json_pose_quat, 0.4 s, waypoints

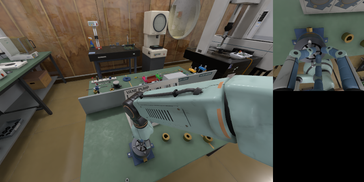R 274 158 93, -4 -17 -99, -22 -96 17, 16, tips 0 -16 146, 14 8 146, -14 8 146. Base. Camera 68 207 571, 79 -3 -62, -3 -100 0
{"arm": {"position": [0.274, 0.158, 0.093], "rotation": [0.085, 0.990, -0.114, -0.010], "gripper": 0.016, "thumb": [0.000, -0.016, 0.146], "index": [0.014, 0.008, 0.146], "middle": [-0.014, 0.008, 0.146]}, "base": [0.000, 0.000, 0.000]}

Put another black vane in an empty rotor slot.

{"arm": {"position": [0.277, 0.157, 0.093], "rotation": [0.086, 0.990, -0.113, -0.010], "gripper": 0.018, "thumb": [0.000, -0.018, 0.147], "middle": [-0.014, 0.008, 0.147]}}
